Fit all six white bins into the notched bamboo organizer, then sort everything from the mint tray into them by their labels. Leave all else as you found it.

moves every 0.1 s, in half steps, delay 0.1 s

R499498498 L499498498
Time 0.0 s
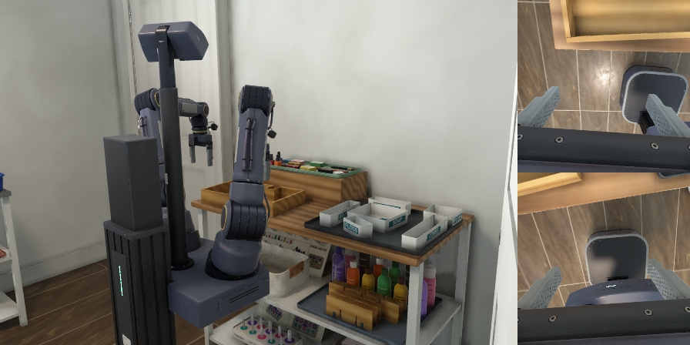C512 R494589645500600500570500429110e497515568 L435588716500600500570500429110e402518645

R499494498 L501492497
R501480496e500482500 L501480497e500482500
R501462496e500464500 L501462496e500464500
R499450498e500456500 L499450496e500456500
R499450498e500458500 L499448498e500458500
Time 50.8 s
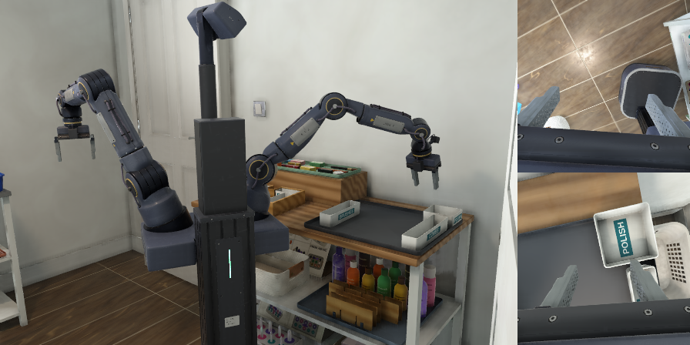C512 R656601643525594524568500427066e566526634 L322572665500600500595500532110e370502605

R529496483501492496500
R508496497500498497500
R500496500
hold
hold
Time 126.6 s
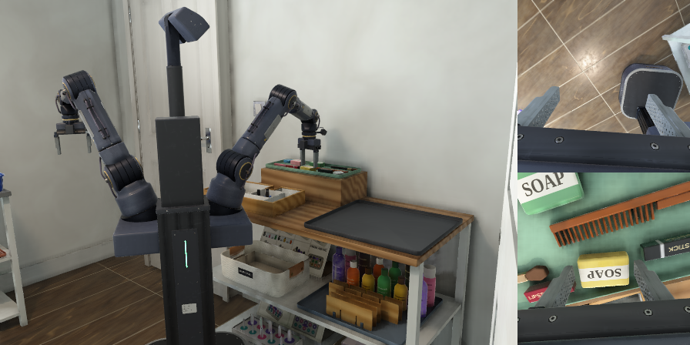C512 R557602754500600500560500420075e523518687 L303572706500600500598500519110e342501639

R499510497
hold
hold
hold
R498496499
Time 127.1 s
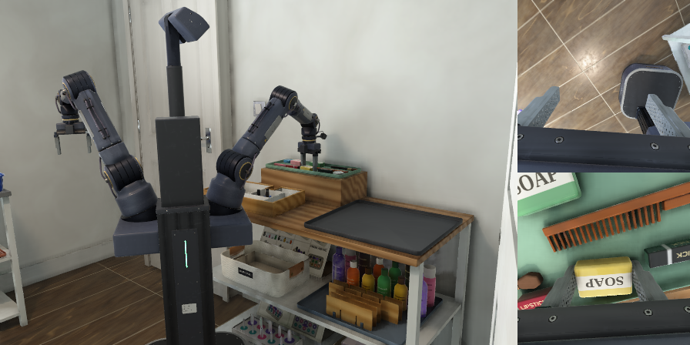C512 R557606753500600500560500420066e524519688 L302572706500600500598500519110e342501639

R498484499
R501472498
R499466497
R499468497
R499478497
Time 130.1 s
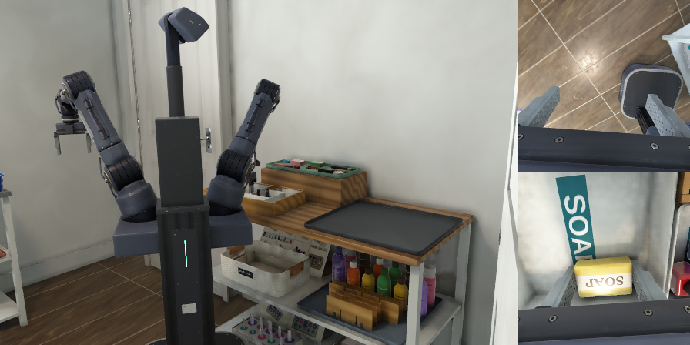C512 R480633733500600500578500438068e508512694 L302572706500600500598500519110e342501639

hold
hold
R501500498
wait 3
R501474498
R501446498
R503412502
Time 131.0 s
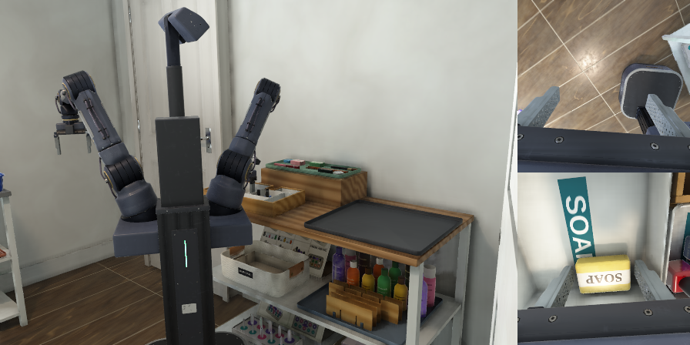C512 R481630733500600500578500438076e508512692 L302572706500600500598500519110e342501639

R509392508500496500460
R531394525500476500460
R555414543498452499460
R578442563498436499460
R591462576500426500470
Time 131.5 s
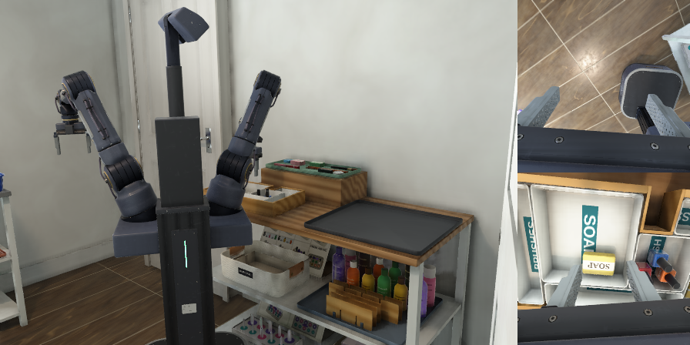C512 R489605740500600500591500459049e508504676 L302572706500600500598500519110e342501639

R597474578500422500500e535532537
R600474580500420500500
R597476578500422500500
R596476580501422498500
R593476578501424498500
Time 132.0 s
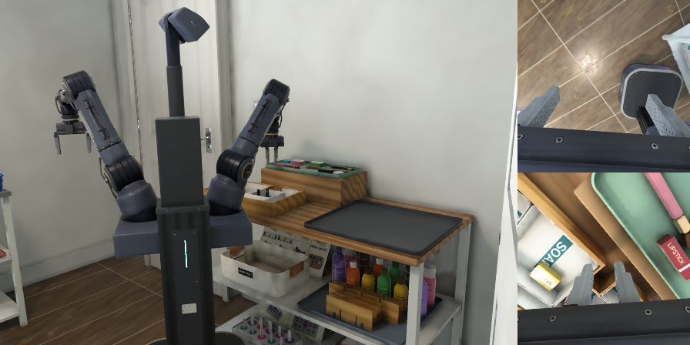C512 R515598762499600500596501530027e516513686 L302572706500600500598500519110e342501639

R590476574501426498500
R571482559501442498500
R549488539501460498500
R525492521501478498500
hold
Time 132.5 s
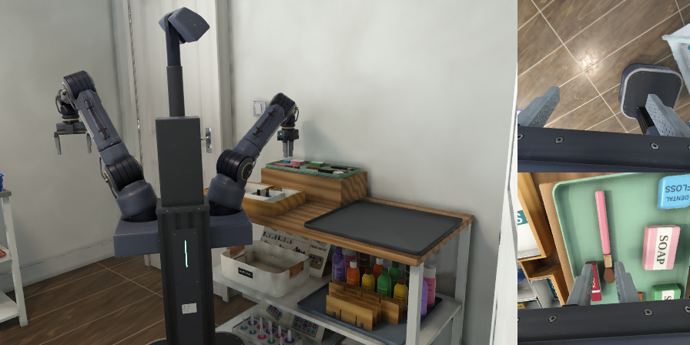C512 R534593777499600499567501574027e522527700 L303572706500600500598500519110e342501639

hold
hold
R493510503
R486526510
R480542516
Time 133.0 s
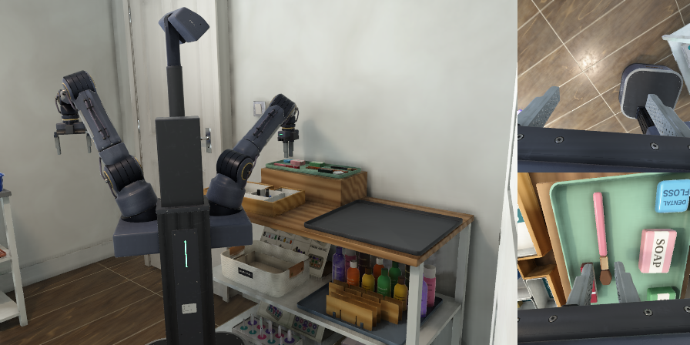C512 R534595778500600500567500575027e522528701 L302572706500600500598500519110e342501639

R480550516
R487542508
R496528499502500501480
R501514498
R501504498
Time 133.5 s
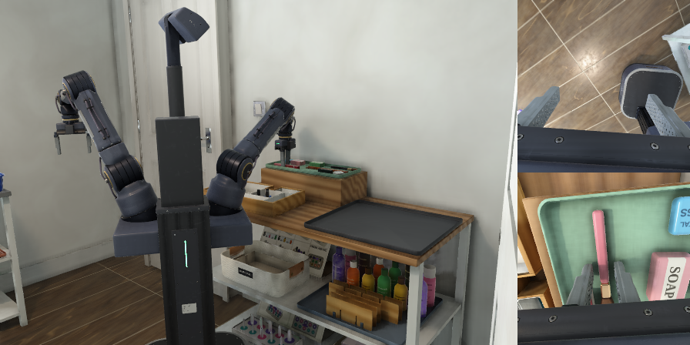C512 R530605781500600500567500575027e522532705 L302572706500600500598500519110e342501639

hold
hold
hold
hold
R499486497
R499472497
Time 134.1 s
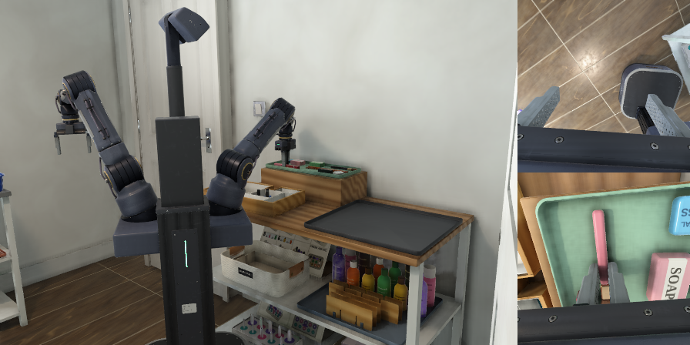C512 R530606781500600500567500575011e522532705 L302572706500600500598500519110e342501639

R499464497
R501468498
R500480500
R498492499
hold
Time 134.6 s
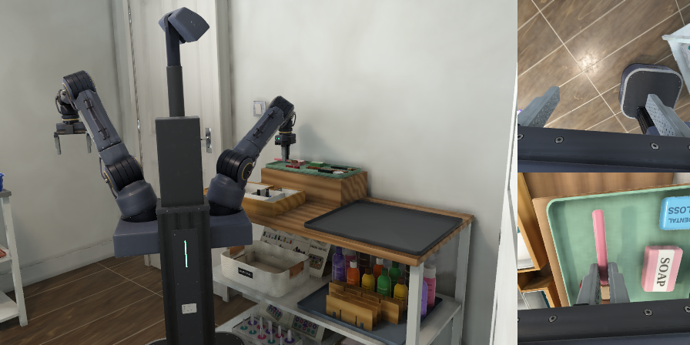C512 R530599781499600500567500574011e521530704 L302572706500600500598500519110e342501639

hold
R482494491500510500500
R458492484500524500500e494480487
R425494472500544500500e485466478
R400500463500560500500e472458477
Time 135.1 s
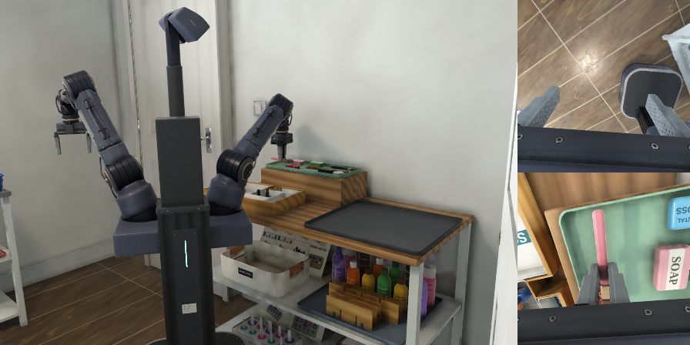C512 R524598779500600500575500566011e521528702 L302572706500600500598500519110e342501639

R383508459500568500500e464456479
R385514460500568500500e466464487
R383522459499568502500
R386526459499564502500
R389526458500562500500
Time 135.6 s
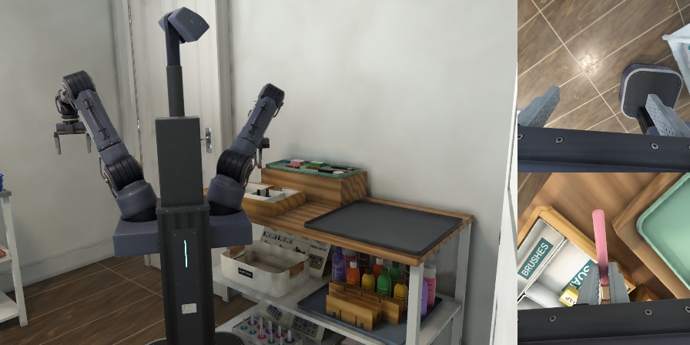C512 R493602769500600500600500509011e512517698 L302572706500600500598500519110e342501639

R388524460500566500500
R383524459499570502500
R388528460501570503500
R408552466502558501500e460506529
R433578475500542500500e465522542
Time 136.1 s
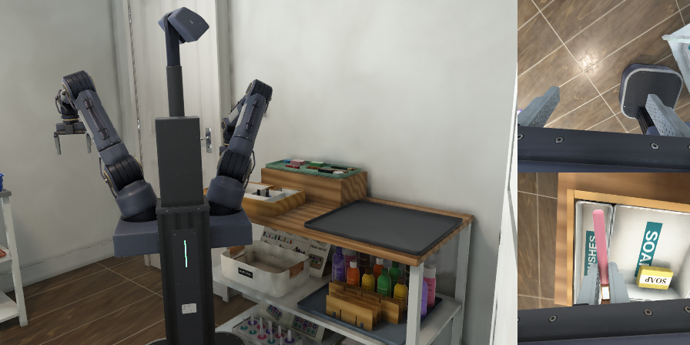C512 R463610759500600500587500450011e499513700 L302572706500600500598500519110e342501639

R464592486499524502500e474532547
R489586495e484534542
R501564498e491528532
R503542499502500501510e496518521
R501520498503500499506e497510512
